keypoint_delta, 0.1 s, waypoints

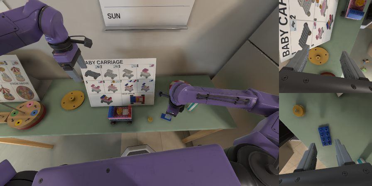R 169 543 225, 0 100 0, 39 0 92, 44. L -273 336 338, 0 100 0, 3 0 -100, 76. Base. Camera 617, 0 83 55, 100 0 0

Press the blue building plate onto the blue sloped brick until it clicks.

R499533500500501501500501500 L502501499498500501499499501 B500500500
